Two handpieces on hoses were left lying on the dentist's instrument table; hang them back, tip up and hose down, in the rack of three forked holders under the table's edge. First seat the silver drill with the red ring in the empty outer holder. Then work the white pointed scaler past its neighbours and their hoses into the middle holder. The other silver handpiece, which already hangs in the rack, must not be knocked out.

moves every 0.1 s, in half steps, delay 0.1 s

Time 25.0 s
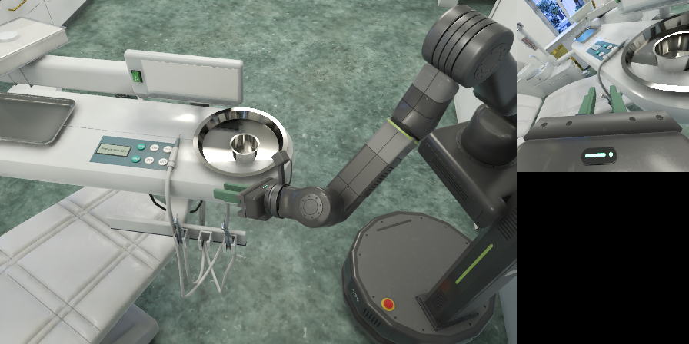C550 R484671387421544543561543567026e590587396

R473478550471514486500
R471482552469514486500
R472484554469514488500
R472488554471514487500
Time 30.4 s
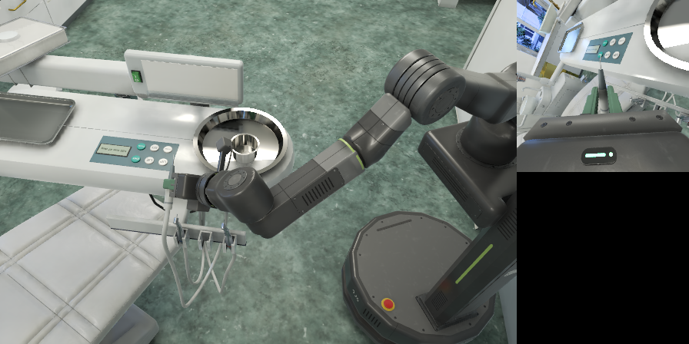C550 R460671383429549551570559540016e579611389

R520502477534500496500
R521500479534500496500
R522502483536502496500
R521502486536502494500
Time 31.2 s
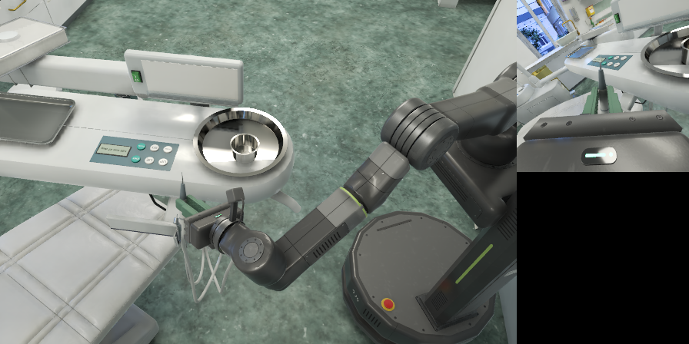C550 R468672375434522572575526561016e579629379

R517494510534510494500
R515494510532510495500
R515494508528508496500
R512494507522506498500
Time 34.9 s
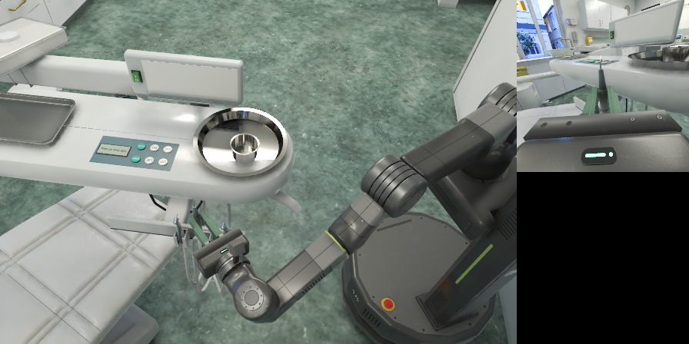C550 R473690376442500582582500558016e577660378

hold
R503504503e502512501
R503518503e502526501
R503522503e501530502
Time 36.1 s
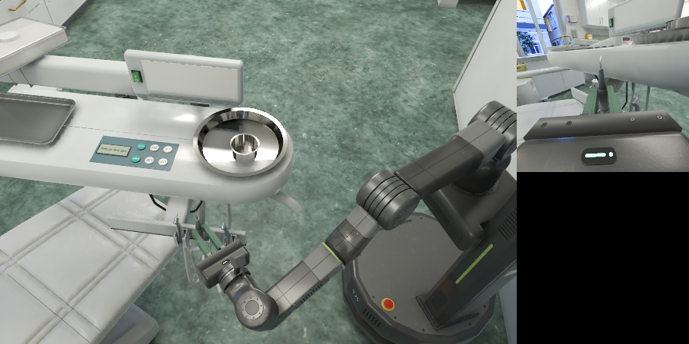C550 R473705376442500582582500558016e577676378

R503500503e502508501
R503508503e502516501
R501514504e501526502
R501518504e501528502
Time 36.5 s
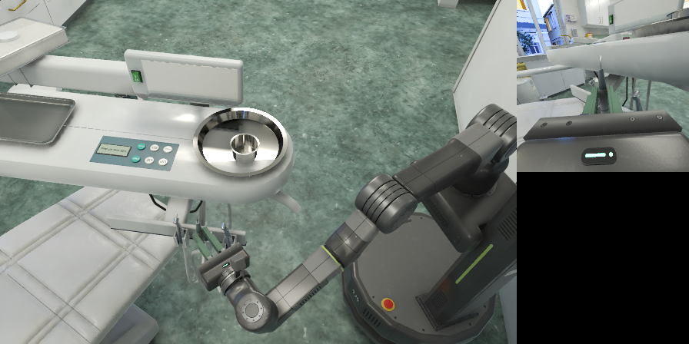C550 R473707376442500582582500558016e577678378

R503516503e501524502
Re502518501
Re502512501
hold
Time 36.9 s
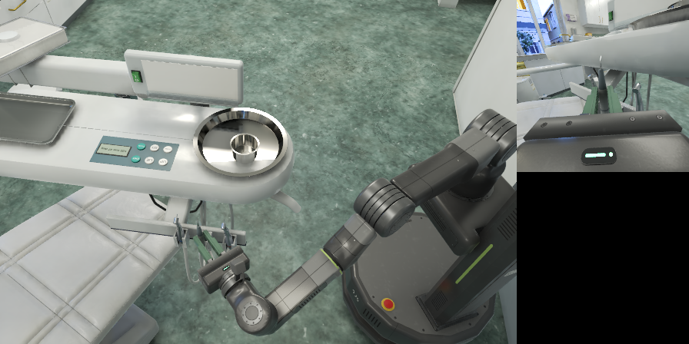C550 R473709376442500582582500558016e577681378

R501496504500500500500
hold
hold
hold
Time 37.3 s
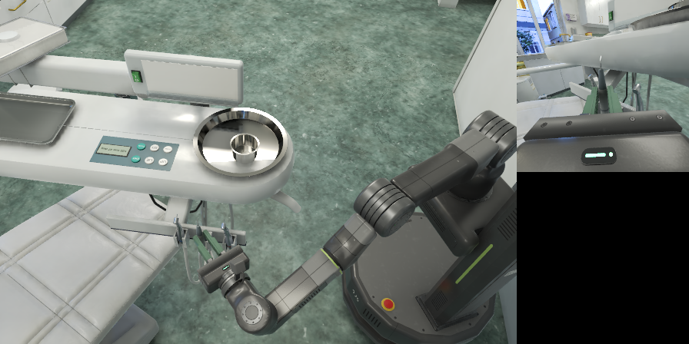C550 R473709376442500582582500558016e577680378

hold
hold
hold
hold
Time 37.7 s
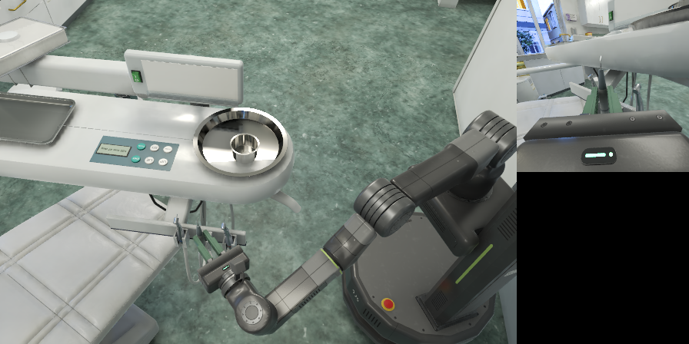C550 R473709376442500582582500558016e577680378

R502498506496502499500
R501500510491504498500
R503500516484506496500
R502500520480508495500
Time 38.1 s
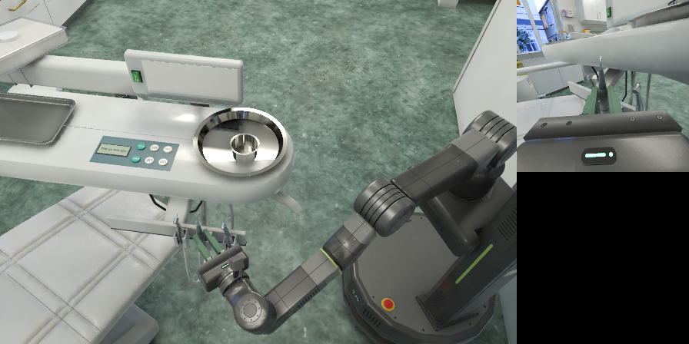C550 R473710379445508583584503555016e577679378

R500496523477510494500
R500500523477510494500
R502500522480510495500
R504500522484508496500
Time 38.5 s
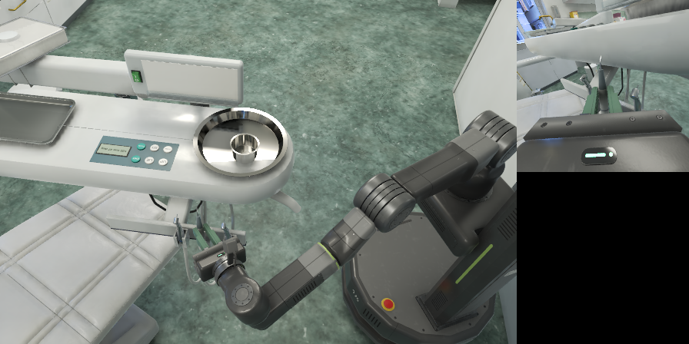C550 R472710383452523585588508548016e576677380

R504500522489508497500
R504498522493506498500
R504502520497506497500
R504500520499506498500
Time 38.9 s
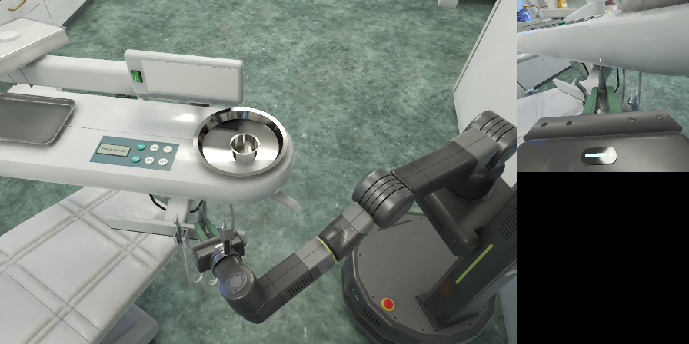C550 R473710387457528586590508543016e576676381

R505502517
R506500513502504499500
R504498507
hold
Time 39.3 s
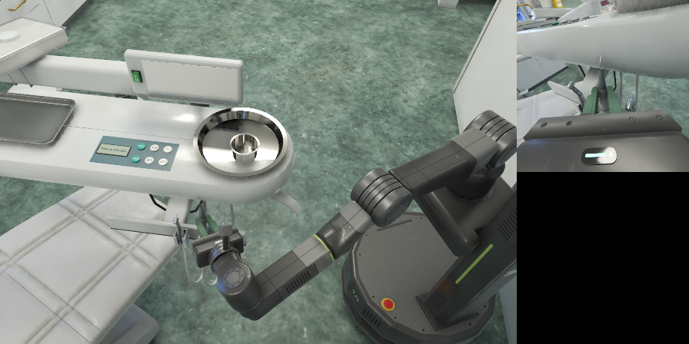C550 R473711388459528587591507541016e575677382

hold
hold
hold
hold
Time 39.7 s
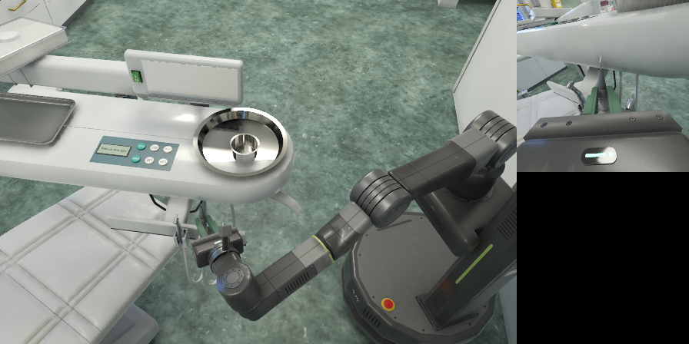C550 R473711389459528587591507541016e575677382

hold
R503500503
hold
R503502503502498501500
R502504501505498503500
R502504501507498502500
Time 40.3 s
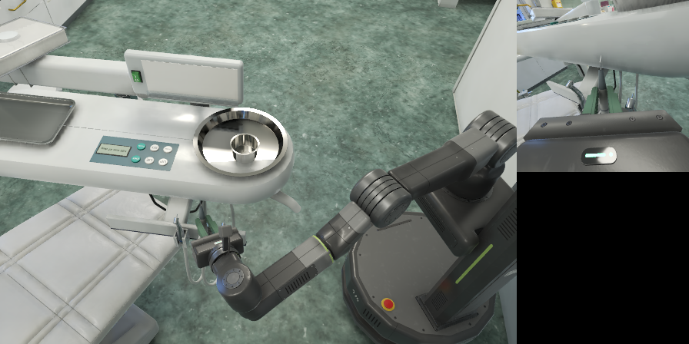C550 R473711389458526587591507542016e575677382

R502504501509498502500
R502504501509498502500
R502506499507498502500
R503506497509498504500
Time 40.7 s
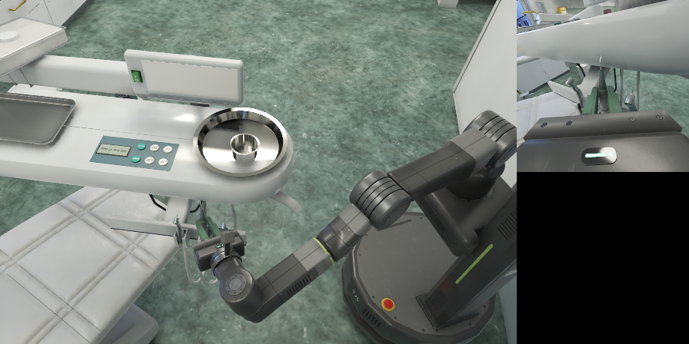C550 R473713388456520588590506544016e575679382

R503506497511498503500
R504506499509498502500
R504504501507498502500
R502500501
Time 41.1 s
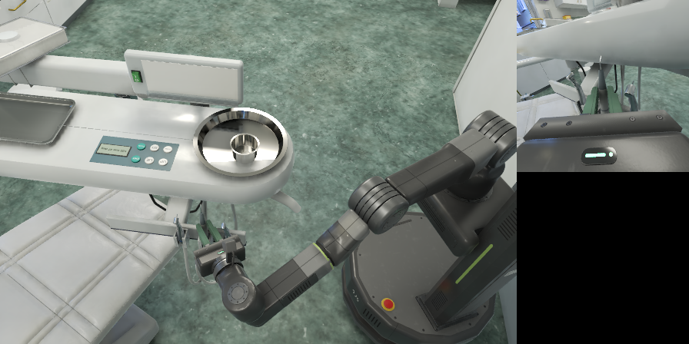C550 R474714387454513588589505545016e575682381

hold
hold
hold
hold
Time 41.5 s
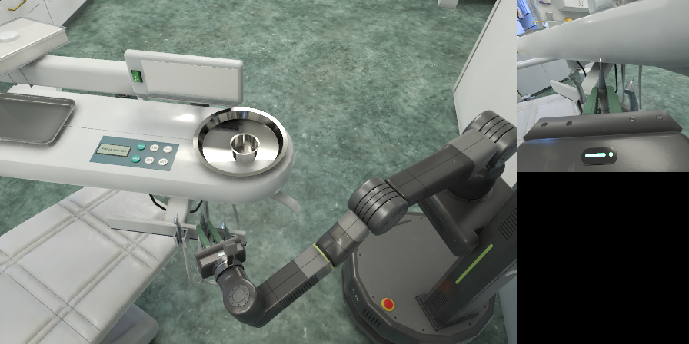C550 R473715387454513588589505546016e575683381

hold
hold
hold
hold
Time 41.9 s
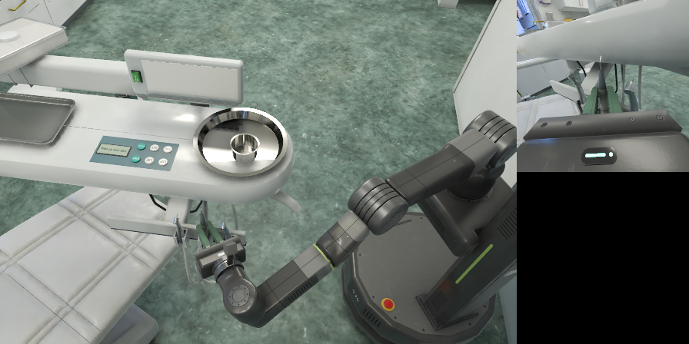C550 R473715387454513588589505545016e575683381

hold
hold
hold
R502500501504498501500
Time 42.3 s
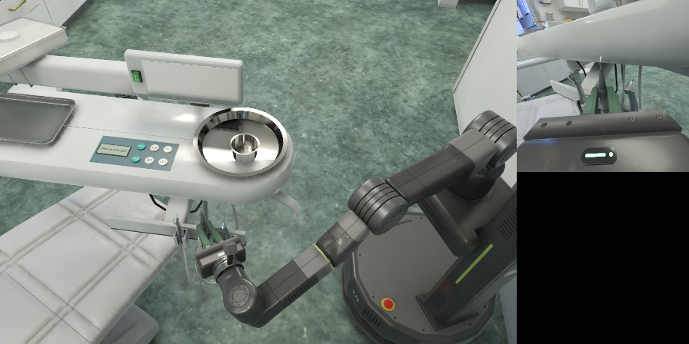C550 R473715387454513588589505545016e575683381

R504502501506498500500
R504508499509498502500
R503512497511496503500
R503516497512496505500
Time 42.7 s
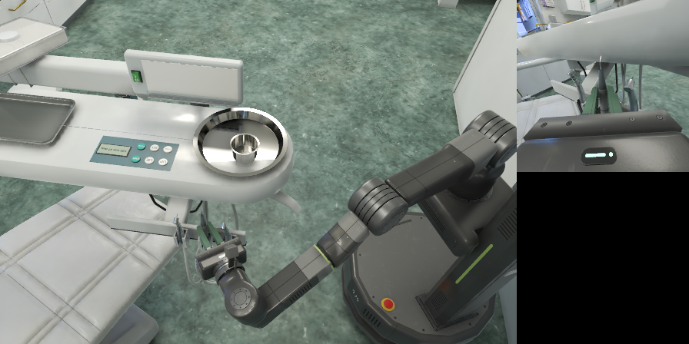C550 R474716386453508588588503547016e575685381

R504516499510496505500
R504516501507496504500
R504516501505498503500
R502512501
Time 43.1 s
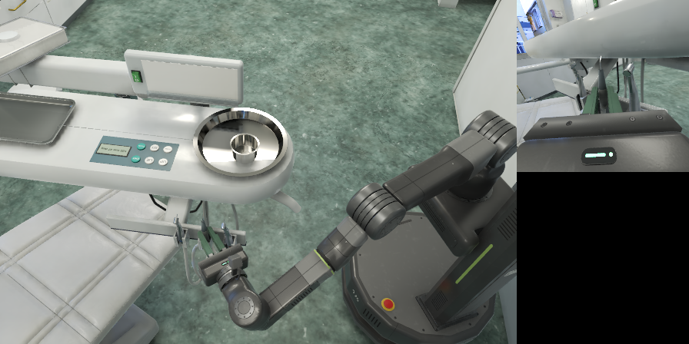C550 R474720385450500587587503550016e575689381

R502508501502500501500
R503500503
hold
hold
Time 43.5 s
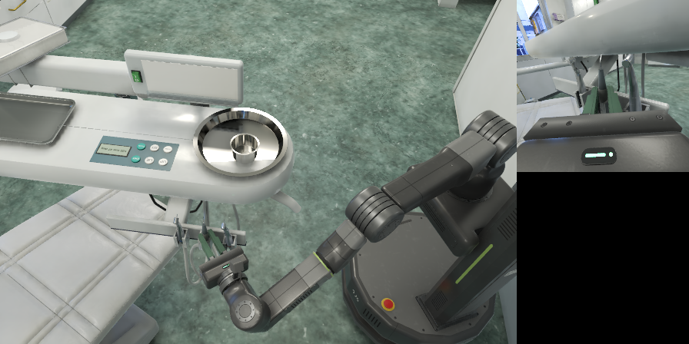C550 R474721385450499587587503550016e575691381

hold
R503500503500500500510
R503500503500500500506
hold
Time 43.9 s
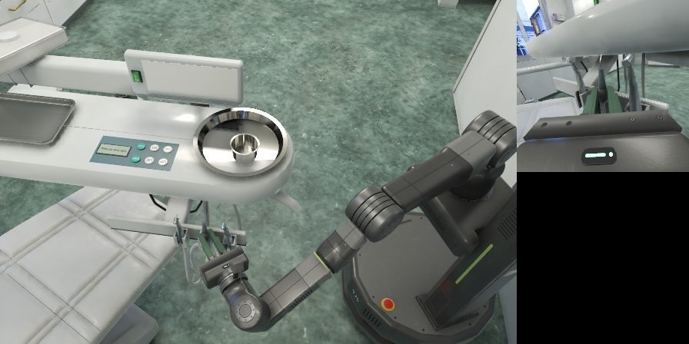C550 R474721385450499586586503550016e575691381

hold
hold
hold
hold
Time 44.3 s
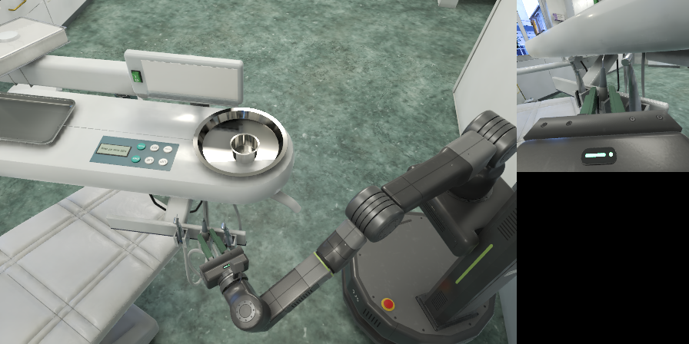C550 R474722385450499587587502550022e575691381

R499496502499500498500
R497494505
R497494505499500496500
R495494504
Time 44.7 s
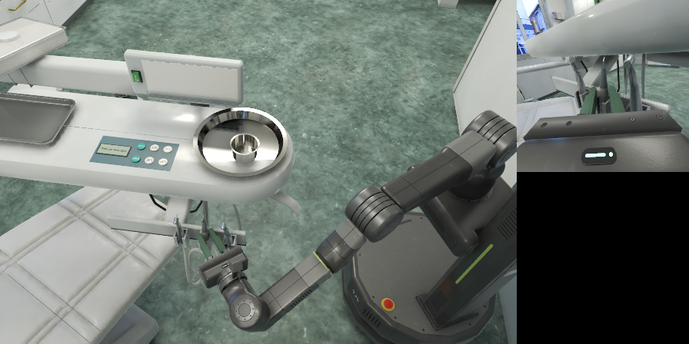C550 R473721385450500587587501550022e575691381

R491494498499496498500
R490496493501494498500
R486496487499490498500
R485498484500488500500
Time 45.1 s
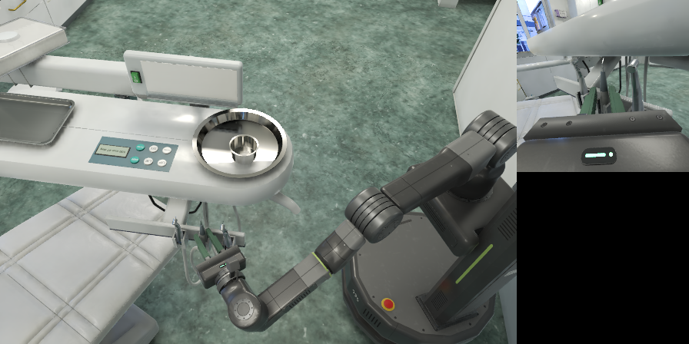C550 R471721384447501585585500553022e575693381

R484496482500486500500
R486498481500486500500
R486498481500488500500
R486500481500488500500
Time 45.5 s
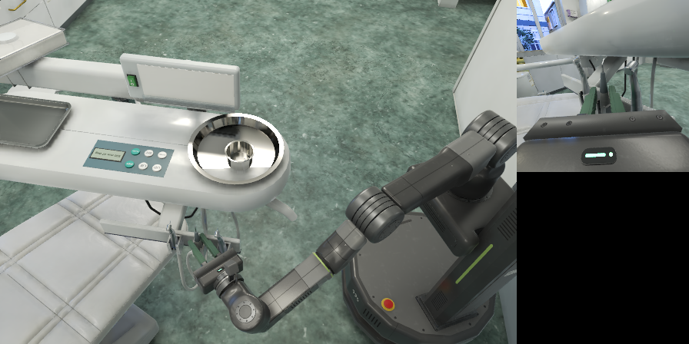C550 R467721379439500579579500561022e575692381

R486500481500488500500
R487498483498488501500
R487498483498488501500
R489498484500490500500
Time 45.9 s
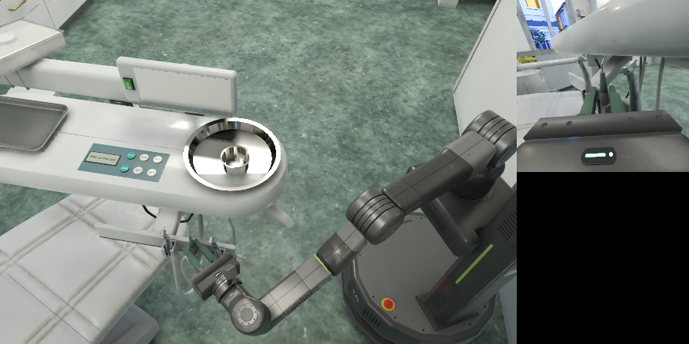C550 R465721375433501574574500567022e575692380

R493498490500492500500
R496498493
R499496498500498500500
R501498502
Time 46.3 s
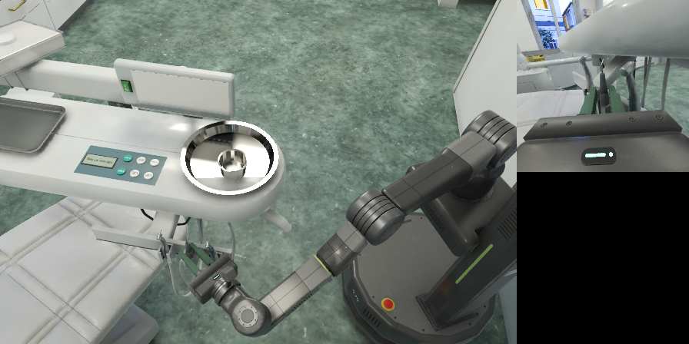C550 R463721373430501572572500570022e575693380

hold
hold
R508498498
R512498492
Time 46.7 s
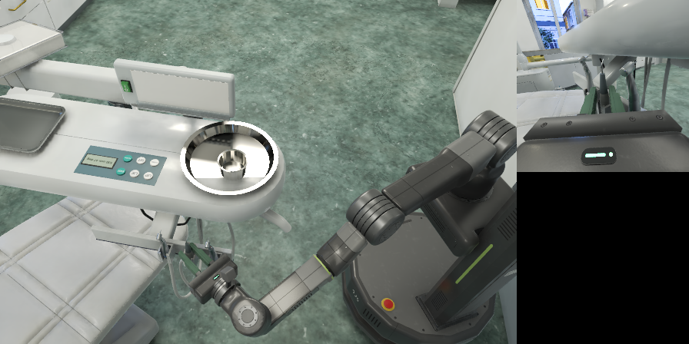C550 R464721373430501572572500570022e576692380

R522498483
R530500475500498500500
R539498464500494500500
R545496456498492501540
